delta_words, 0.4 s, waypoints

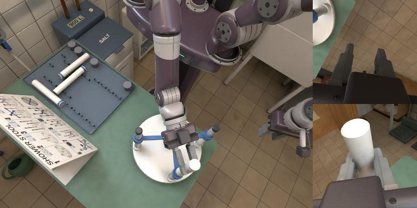R 162 623 87, 33 35 -88, -94 -1 -35, 29. L 443 633 201, 0 100 0, 97 0 -25, 36. Base. Camera 968, 9 90 42, 99 -10 0

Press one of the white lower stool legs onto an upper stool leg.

R down 14 away 2 tipaway 2 tipleft 1 close 29 L right 1 tipaway 0 B500500500
